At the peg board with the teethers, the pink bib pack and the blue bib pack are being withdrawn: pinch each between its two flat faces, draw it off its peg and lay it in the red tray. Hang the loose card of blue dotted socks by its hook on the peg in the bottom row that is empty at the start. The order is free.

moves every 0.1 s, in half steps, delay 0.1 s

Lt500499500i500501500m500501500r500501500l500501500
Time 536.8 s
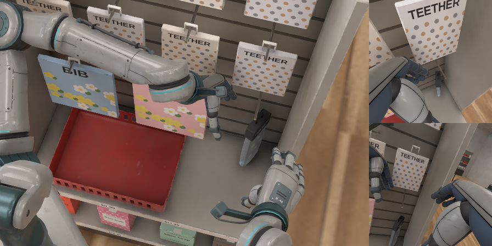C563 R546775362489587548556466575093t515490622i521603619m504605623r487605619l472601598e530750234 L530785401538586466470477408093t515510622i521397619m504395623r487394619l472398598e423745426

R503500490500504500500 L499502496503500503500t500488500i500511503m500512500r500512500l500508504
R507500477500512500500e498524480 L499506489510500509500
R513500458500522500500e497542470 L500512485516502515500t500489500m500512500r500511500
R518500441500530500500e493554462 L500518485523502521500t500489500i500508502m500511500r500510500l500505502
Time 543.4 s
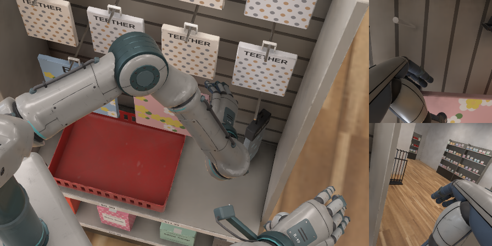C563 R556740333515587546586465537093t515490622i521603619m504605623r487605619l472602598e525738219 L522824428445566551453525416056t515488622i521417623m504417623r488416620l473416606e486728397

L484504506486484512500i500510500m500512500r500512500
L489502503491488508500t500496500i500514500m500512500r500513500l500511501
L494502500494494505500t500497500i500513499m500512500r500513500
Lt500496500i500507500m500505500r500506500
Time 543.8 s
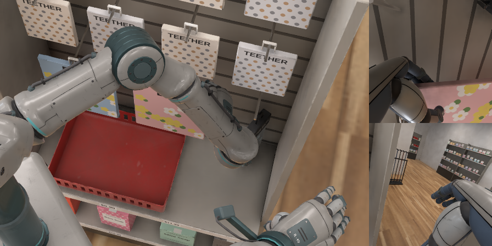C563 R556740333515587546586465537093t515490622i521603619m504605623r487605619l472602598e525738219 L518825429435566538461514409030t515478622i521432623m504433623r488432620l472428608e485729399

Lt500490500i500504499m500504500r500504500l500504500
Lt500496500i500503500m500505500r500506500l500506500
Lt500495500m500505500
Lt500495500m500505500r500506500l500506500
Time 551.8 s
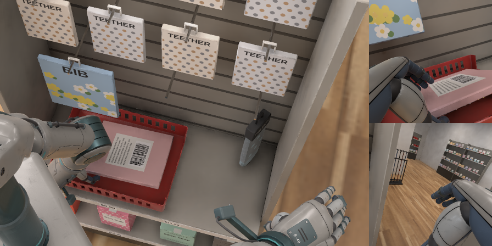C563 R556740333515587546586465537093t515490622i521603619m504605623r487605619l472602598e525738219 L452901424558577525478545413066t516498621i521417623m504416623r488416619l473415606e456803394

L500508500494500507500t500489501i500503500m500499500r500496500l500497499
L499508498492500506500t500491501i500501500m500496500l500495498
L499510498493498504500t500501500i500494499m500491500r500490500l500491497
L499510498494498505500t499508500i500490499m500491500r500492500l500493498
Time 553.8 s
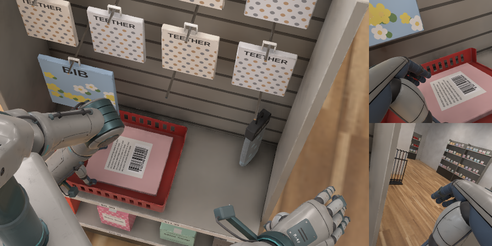C563 R556740333515587546586465537093t515490622i521603619m504605623r487605619l472602598e525738219 L451895422551585516477531408076t516499622i521408622m504407623r488407619l472407603e464794400

L508430502504500507500t499489500i500510501m500511500r500510500l500507503
L513424500506498514500t500500501i500505501m500500499l500506502
L521428494512496522500t500494500i500507500m500500499
L528436490516496530500t500501500i500502500m500503500
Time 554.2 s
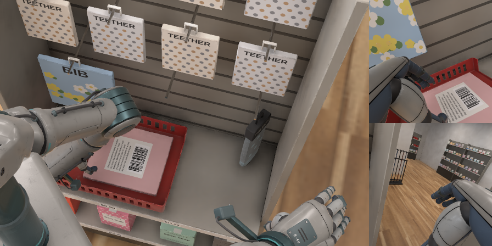C563 R556740333515587546586465537093t515490622i521603619m504605623r487605619l472602598e525738219 L453879421541589521475533409062t515492623i521417623m504412623r488417619l472415606e475781401

L530438490515496534500t500498499
L530438490515496534500t500498500
L530438492517496532500t500495500i500502500m500501500
L527438494515496532500t500499500i500499500m500501500
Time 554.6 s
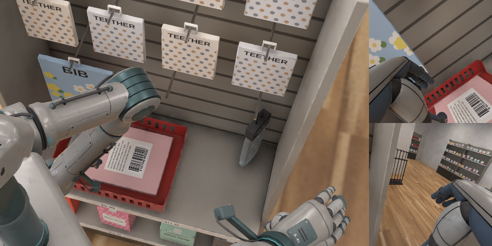C563 R556740333515587546586465537093t515490622i521603619m504605623r487605619l472602598e525738219 L459866420517593532469536412055t515488622i521418623m504417623r488417619l472415606e484762401

L526436497515496532500t500495500i500501500m500502500
L525436499515496534500t499500500i500499500m500501500
L525436499515496534500t500495500i500501500m500502500
L525434501513496533500t500502500i500499500m500499500
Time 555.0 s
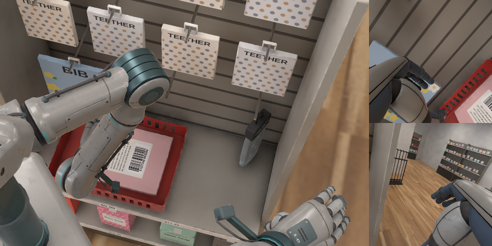C563 R556740333515587546586465537093t515490622i521603619m504605623r487605619l472602598e525738219 L463852419492590543463537415052t515485622i521419623m504419623r488417619l472415606e487743399

L524432503513496533500e492418491
L526432504512496535500
L526430504510496534500
L525430506510494534500t500502500i500498500m500498500r500499500l500499500
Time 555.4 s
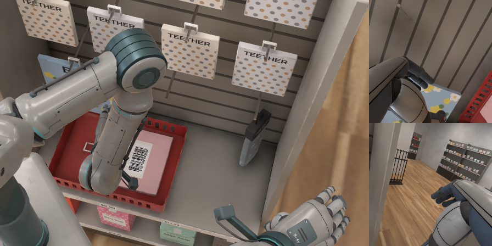C563 R556740333515587546586465537093t515490622i521603619m504605623r487605619l472602598e525738219 L468836420469581549456534417054t515487622i521418623m504418623r488417619l472415606e485724396

L525430507510494534500
L520438508508496530500
L515456507506496523500
L509472505504496516500
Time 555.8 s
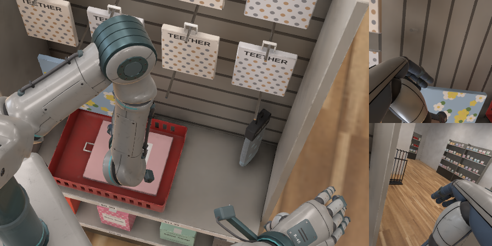C563 R556740333515587546586465537093t515490622i521603619m504605623r487605619l472602598e525738219 L472823421450570552452528417057t515488622i521416623m504416623r488416619l472415606e481712392

L505486504
hold
hold
L505502518504504499500
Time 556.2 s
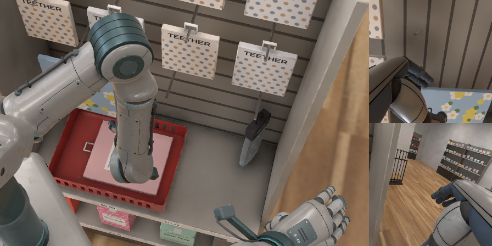C563 R556740333515587546586465537093t515490622i521603619m504605623r487605619l472602598e525738219 L472821422448568552452527417057t515488622i521416623m504416623r488416619l472415606e481710391

L510504536508508500500
L511508547508508500500
L509512553506506500500
L500514554503502503500
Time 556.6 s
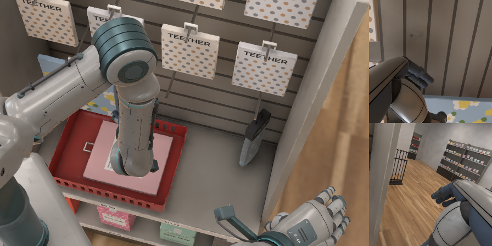C563 R556740333515587546586465537093t515490622i521603619m504605623r487605619l472602598e525738219 L474822432450564558448532421057t515488622i521416623m504416623r488416619l472415606e482713391

L490514553498496506500
L477514547493490508500
L467514540488486511500t500494500i500504500m500506500r500506500l500506501
L457510531486482512500t500488500i500510500m500512500r500512500l501511502
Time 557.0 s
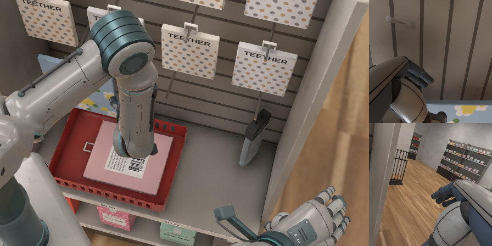C563 R556740333515587546586465537093t515490622i521603619m504605623r487605619l472602598e525738219 L470826442443563552452525416056t515488622i521417623m504417623r488417620l472416606e479715398

L454506522486482511500m500512500r500512500
L462502514488484507500i500508500m500513500r500512500l500509501
L475500507490488505500i500513500m500513500r500512500l500510501
L486500504t500498500i500513499m500506500r500505500
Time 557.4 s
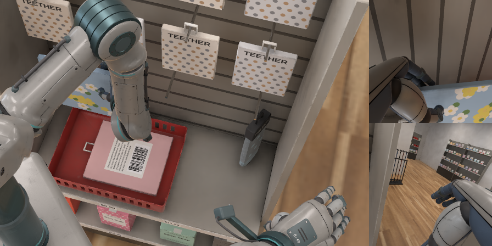C563 R556740333515587546586465537093t515490622i521603619m504605623r487605619l472602598e525738219 L461827445433564538461514409031t515477622i521429623m504433623r488432620l472428608e474712404

Lt500493500i500509500m500506500r500506500
Lt500495500i500502500m500501500
Lt500495498i500503499m500504499r500508500l500508500
Lt500496500m500505500r500505500l500512499
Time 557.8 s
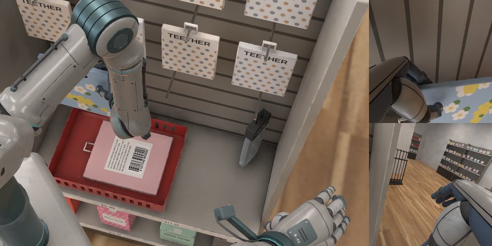C563 R556740333515587546586465537093t515490622i521603619m504605623r487605619l472602598e525738219 L461827445433564538461513409020t515472622i521437623m504438623r488438620l473434608e473712405

Lt500495500i500504499m500505500r500506500
Lt500501500i500501500m500505500r500506500l500504499
Li500499501m500505500r500506500l500499500
Lt500502500m500501500r500501499
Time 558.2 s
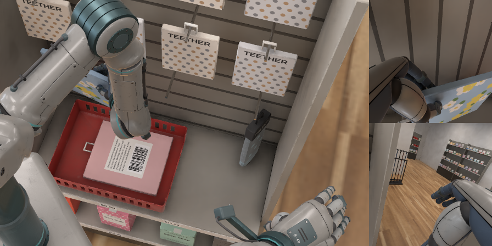C563 R556740333515587546586465537093t515490622i521603619m504605623r487605619l472602598e525738219 L461827445433564538461513409015t515472622i521440622m504444623r488445620l472444607e473712405

Li500501500r500499499
Li500504499
Li500505499
hold
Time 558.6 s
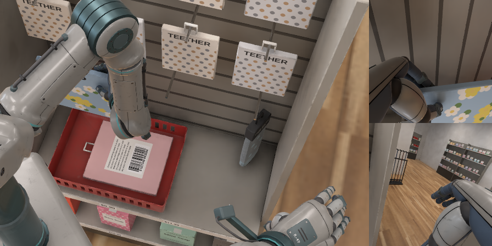C563 R556740333515587546586465537093t515490622i521603619m504605623r487605619l472602598e525738219 L461827445433564538461513409015t515472622i521442622m504444623r487444619l472442608e473712405

hold
Li500504499
Lt500491498i500503499m500502499l500501500
Lt501482495i499507498m500505498r500502499
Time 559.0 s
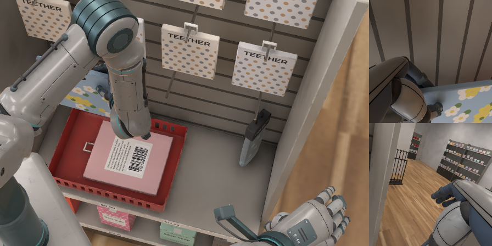C563 R556740333515587546586465537093t515490622i521603619m504605623r487605619l472602598e525738219 L461827445433564538461513409013t515472622i521445621m504444623r487444619l472442608e473712405

Lt503473490i499510496m501507497r500503499l501502500
Lt503474490i499512496m501507497
Lt503474490i499514495m501508497
Ll500501500
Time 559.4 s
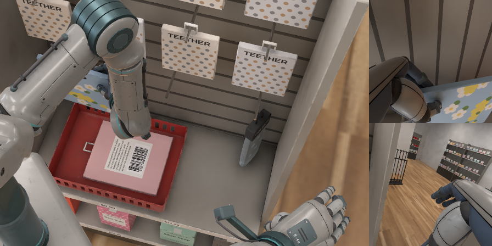C563 R556740333515587546586465537093t515490622i521603619m504605623r487605619l472602598e525738219 L461827445433564538461513409009t516469622i521445621m505445623r487445619l473444607e473712405

hold
Lt502474489
hold
L499500498e496500505
L494494484498496501500
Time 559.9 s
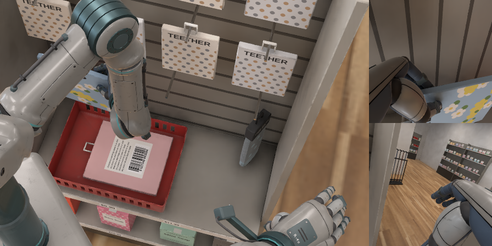C563 R556740333515587546586465537093t515490622i521603619m504605623r487605619l472602598e525738219 L461826445433564538461513409009t515469622i521446621m505446623r487445619l473444607e473712405

L490492466495494503500
L485492445
L482496434501500498500
L487510440503504490500
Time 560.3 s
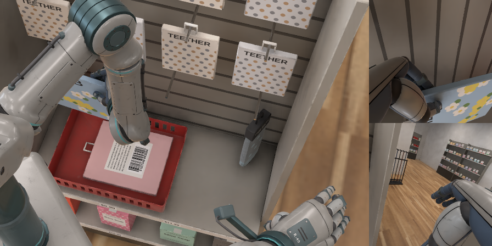C563 R556740333515587546586465537093t515490622i521603619m504605623r487605619l472602598e525738219 L458825436432564535463511408009t515469623i521446621m505446623r487445619l473444607e474711403

L492524452505508483500
L493534469507510477500
L493540483507510471500
L492540491507512469500
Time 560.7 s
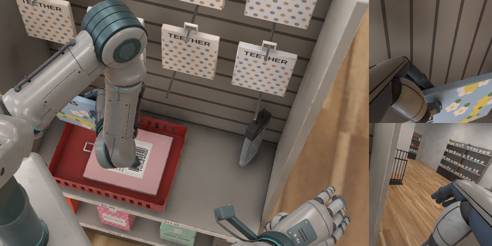C563 R556740333515587546586466537093t515490622i521603619m504605623r487605619l472602598e525738219 L457831427444571542460521411009t515469623i521446621m505446623r487445619l473444607e480719401

L489538495507512469500
L490534497508512467500
L492532500506514466500
L496530501503514468500i499511496l500501500
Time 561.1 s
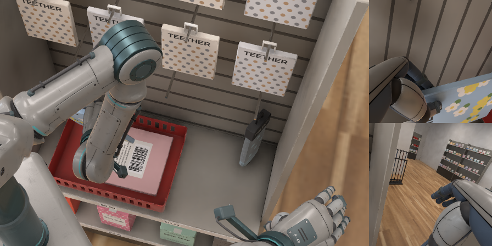C563 R556740333515587546586465537093t515490622i521603619m504605623r487605619l472602598e525738219 L455839427467580550459536416009t515469623i521446621m505446623r487445619l473444607e486733399

L497528503503512468500
L499528504502512467500
L501528502500512466500
L501530504498512466500
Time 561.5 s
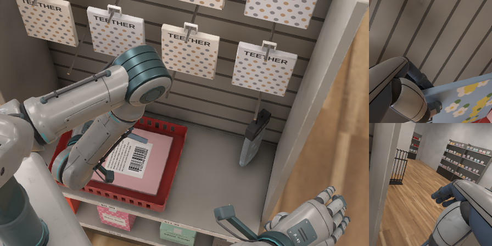C563 R556740333515587546586465537093t515490622i521603619m504605623r487605619l472602598e525738219 L456845427489584553461546420009t515469623i520446621m505446623r487445619l473445607e488744397

L499532504498512466500
L496532505498512466500
L494532507498510466500
L489532507497510468500
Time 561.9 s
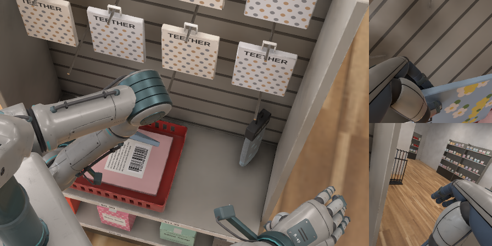C563 R556740333515587546586466537093t515490622i521603619m504605623r487605619l472602598e525738219 L456853429519584551468555423009t515469623i520446621m505446623r487445619l473445607e487764394

L485532508499512468500
L481532507502514467500
L478532504503516468500
L480528498505518470500
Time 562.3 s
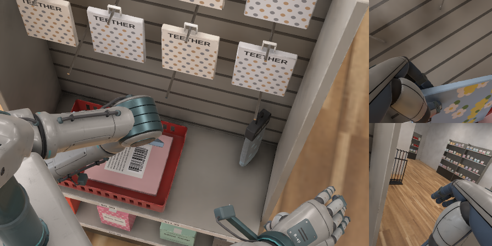C563 R556740333515587546586466537093t515490622i521603619m504605623r487605619l472602598e525738219 L454860430544576548475562426009t515469622i520446621m505446623r487445619l473445607e481783389

L484522489507518471500
L490516478509516471500
L497510470508514473500
L500506473506510479500
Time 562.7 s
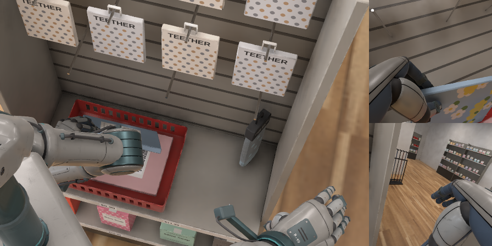C563 R556740333515587546586466537093t515490622i521603619m504605623r487605619l472602598e525738219 L452864427565562544479571432009t515469622i520446621m505446623r487445619l473445607e473798378

L499504481505506485500
L498502491
L499500498
hold
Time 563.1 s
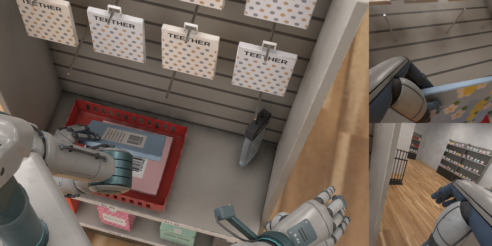C563 R556740333515587546586465537093t515490622i521603619m504605623r487605619l472602598e525738219 L452864424572554543483574435009t515469622i520446621m505446623r487445619l473445607e470801375

hold
L503520509503502497500
L507540519507504498500
L507558525507504498500
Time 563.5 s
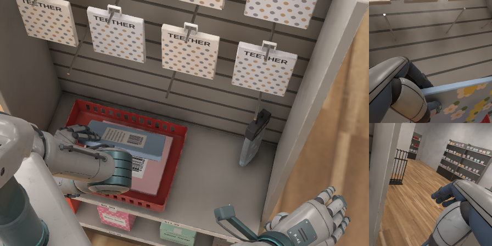C563 R556740333515587546586465537093t515490622i521603619m504605623r487605619l472602598e525738219 L452867425573553543483575436009t515469622i520446621m505446623r487445619l473445607e467803376

L507566525505502497500t503473488m500508496l500501500
L504566514496500501500
L500556500486498506500
L497548489481496509500
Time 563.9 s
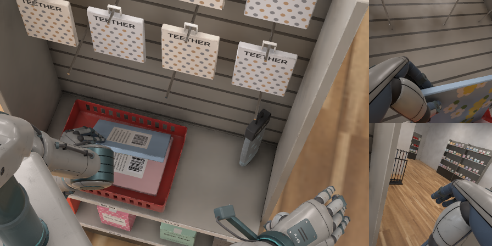C563 R556740333515587546586465537093t515490622i521603619m504605623r487605619l472602598e525738219 L454879429574551543483576438008t515469622i520446621m504446623r487446619l473446607e459807380

L497542482478496510500
L498530487481496509500i500507498m500507497
L500520494485498508500t504477492i500503499m500504498r501501500
L501516496489500507500t503491498i500501500m500502499r500501500
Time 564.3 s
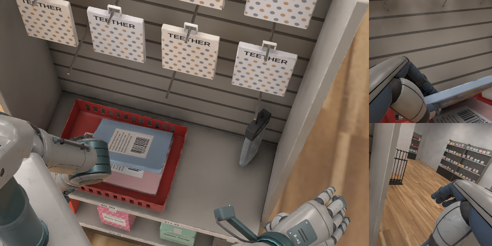C563 R556740333515587546586465537093t515490622i521603619m504605623r487605619l472602598e525738219 L453888426570561538481567428009t512472623i520450620m504446622r487444619l473445607e457807383

L499516498489500507500t502500500i500498501m501500500r500500499l499500500
L501514498488498507500t502502500i500496501m500498500r500499499l499498500
L500512500488498507500t502499500i500498501m500499500r500500499l499499500
L500512500490498505500t502499499i499497501m500498499r500499500l499499500
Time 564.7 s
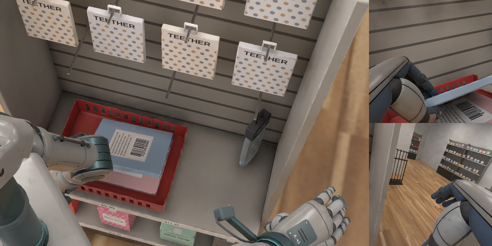C563 R556740333515587546586465537093t515490622i521603619m504605623r487605619l472602598e525738219 L453891425566566535479561423019t511478623i520447620m504443623r487440619l473443608e458806385

L500510500490498505500t503499499i500490502m500492500r500495500l498489500
L501510498490498505500t504503498i500482502m500482500r500488500l499484500
L501510498490498505500t504496499i501488502m500487500r500490499l500489500
L500510500493500504500t503504499i501487501m500488500r500486499l500487499
